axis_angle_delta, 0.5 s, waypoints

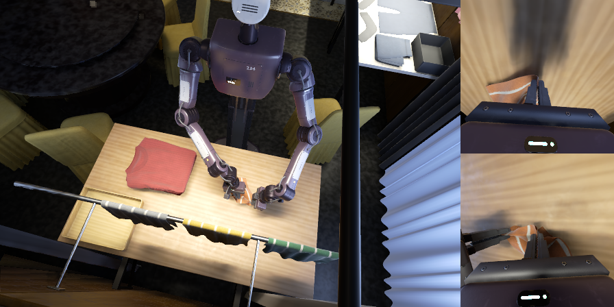R 484 87 864, 17 28 -94, 0 -96 -29, 3. L 495 176 854, -1 -31 -95, 100 -1 0, 3. Base. Camera 942 78 2265, -45 -5 -89, -20 98 4

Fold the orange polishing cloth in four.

right position: 1.0 2.8 -2.9; rotation: 0.16 -0.93 -0.34 0.2; gripper: 0.5
left position: 1.1 3.0 -2.8; rotation: 0.50 -0.81 0.30 0.1; gripper: 0.6
base: 0.0 0.0 0.0
